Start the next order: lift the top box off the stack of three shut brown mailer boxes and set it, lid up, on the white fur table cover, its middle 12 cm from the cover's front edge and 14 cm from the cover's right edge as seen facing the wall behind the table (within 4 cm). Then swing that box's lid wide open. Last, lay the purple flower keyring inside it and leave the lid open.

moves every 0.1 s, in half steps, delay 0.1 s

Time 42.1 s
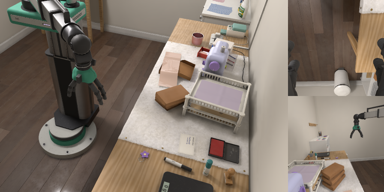C540 R450683464500600500596500471126t518426647i518574647m482574647r482426647e437622485

hold
R508500507501502493500
R523498517501506481500
R533496523502510474500
R537492525504510470500
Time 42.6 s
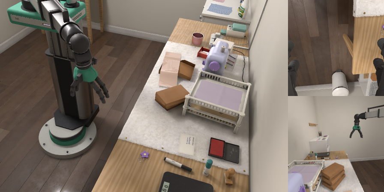C540 R455683467511599501594490467126t518426647i518574647m482574647r482426647e435622488

R540488528505510468500
R541484530507510467500
R542478532510510467500
R544474531511510466500
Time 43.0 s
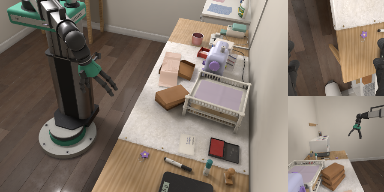C540 R464680473532595503587472460126t518426647i518574647m482574647r482426647e431622492

R547470531511510466500
R549466535514510467500
R554464536518510470500
R558462539519510472500
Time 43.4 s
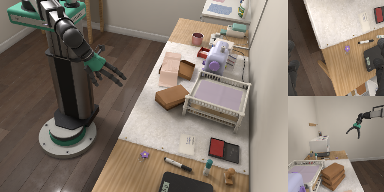C540 R475673480555583509574456449126t518426647i518574647m482574647r482426647e428622496

R563460541521510472500
R568458545524510473500
R574458548526510477500
R579462553529508482500
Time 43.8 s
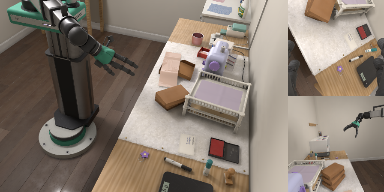C540 R492663492572567518559453434126t518426647i518574647m482574647r482426647e434622501

R579466553531508485500
R582468553530508488500
R584474554530506493500
R587478555530506497500
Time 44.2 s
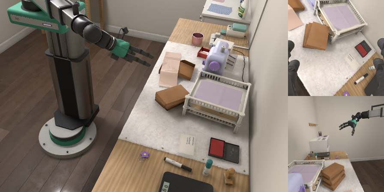C540 R508656502578557526552463423126t518426647i518574647m482574647r482426647e442622505

R587482555530506500500
R583484555530504502500
R579484553529504502500
R576484547526504502500
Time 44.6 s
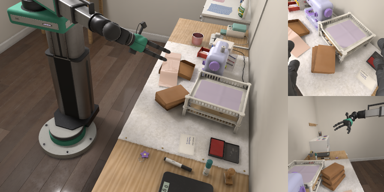C540 R529652516579550536549485414126t518426647i518574647m482574647r482426647e462622511

R570486544524502503500
R563488541523502504500
R543492529515502503500
R518496513
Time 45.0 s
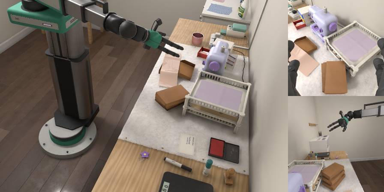C540 R542650525578546542547500412126t518426647i518574647m482574647r482426647e475622515

hold
hold
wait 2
R499508498e499508498
R500518500e499518498
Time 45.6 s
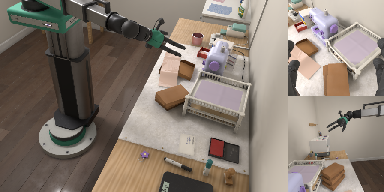C540 R543650525578546542547500412126t518426647i518574647m482574647r482426647e475622515

R500526500e500528500
R500534500e500534500
R500542500e500540500
R500550500e502544499
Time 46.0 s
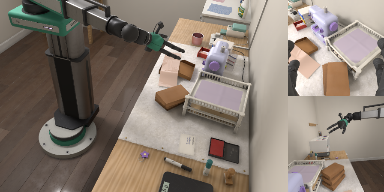C540 R542656525578546542547500412126t518426647i518574647m482574647r482426647e475629515

R500554500e503544501
R500556500e503544501
R500550500e502544499
R500548500e502544499
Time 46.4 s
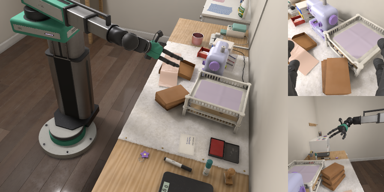C540 R543667525578547542547500412126t518426647i518574647m482574647r482426647e475639515

R500548500e500544500
R500552500e502544499
R500552500e502544499
R500550500e502544499
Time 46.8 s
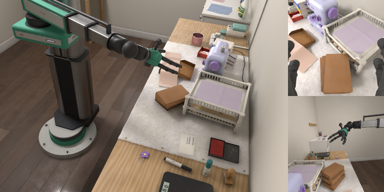C540 R542676525578547542547500412126t518426647i518574647m482574647r482426647e475647515

R500548500e502544499
R500550500e502544499
R500550500e502544499
R500550500e502544499
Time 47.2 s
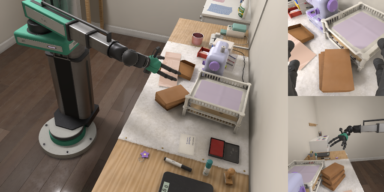C540 R542686525578547542547500412126t518426647i518574647m482574647r482426647e475657515

R500548500e502544499
R500548500e499544498
R500548500e499544498
R500550500e502544499
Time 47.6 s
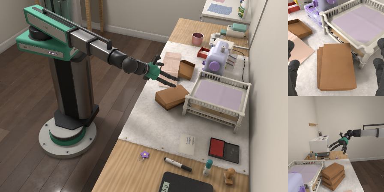C540 R543696525578547542547500412126t518426647i518574647m482574647r482426647e475667515

R500550500e502544499
R500548500e502544499
R500550500e502544499
R500548500e502544499
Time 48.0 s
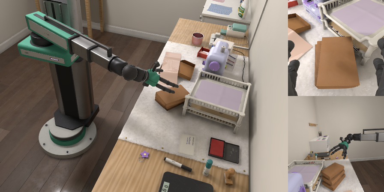C540 R543706525578547542547500412126t518426647i518574647m482574647r482426647e475677515

R500548500e501544497
R500546500e499544498
R500542500e499544498
R500534500e498540496
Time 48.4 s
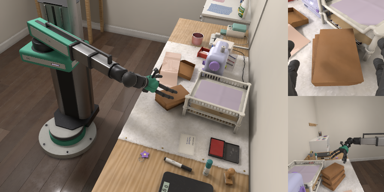C540 R543717525578546542547500412126t518426647i518574647m482574647r482426647e475689515

R500524500e499528498
R500514500e499516498
hold
hold
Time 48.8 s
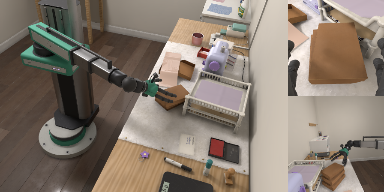C540 R543721525578546542547500412126t518426647i518574647m482574647r482426647e475693515

hold
R516508509497500504500
R535518517496500509500
R542522523494498510500
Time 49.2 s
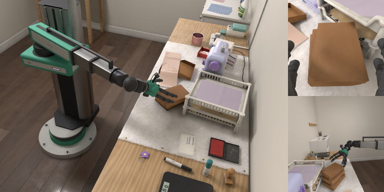C540 R546723527577549541547500412126t518426647i518574647m482574647r482426647e479693517

R541522521494500510500
R538520520496500509500
R535516517496500509500
R528512514497500506500
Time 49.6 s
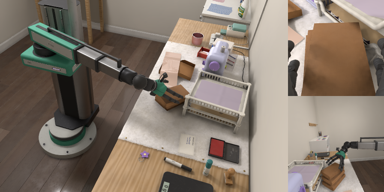C540 R554727531574555540548500412126t518426647i518574647m482574647r482426647e487694520

R521508514497500504500
R510506506
R504502503
hold
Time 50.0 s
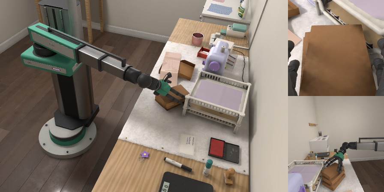C540 R557729533572557539548500412126t518426647i518574647m482574647r482426647e492694523

hold
Rm500502499r500498499
Rm500496501r500504501
Rm500494502r500506502
Rm500494502r500506502
Rm500494502r500506502
Rm500494502r500506502
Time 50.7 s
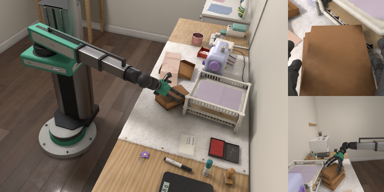C540 R557729533572557539548500412126t518426647i518574647m482569648r482431648e492694523

Rm500494502r500506502
Rm500494502r500506502
Rm500494502r500506502
Rm500494502r500506502
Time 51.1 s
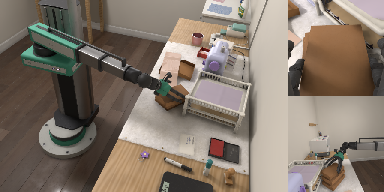C540 R557729533572557539548500412126t518426647i518574647m482562651r482438651e492694523

Rm500494501r500506501
hold
R500500500
R494494497501500497500
R484488491503500494500
R468486483503500494500
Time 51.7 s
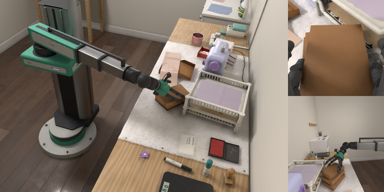C540 R556728532573555540548500412126t518426647i518574647m482562650r482438650e490694522

R453490473504500495500
R443494458503496496500
R439498442500494500500
R440502432498490501500
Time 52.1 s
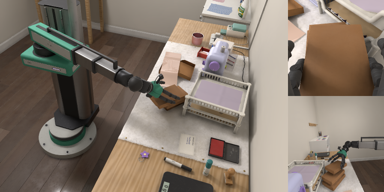C540 R544726523574553542550500413126t518426647i518574647m482562650r482438650e479694513

R444504428499488503500
R450508425497488504500
R451508427497486504500
R455508431497486504500
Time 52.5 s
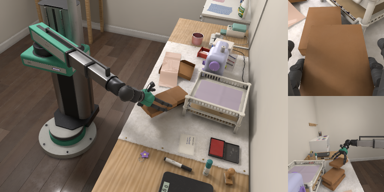C540 R532727507568555548558500418126t518426647i518574647m482562650r482438650e473694495

R460508435497488504500
R465508444497490504500
R471506455497492504500
R484504475
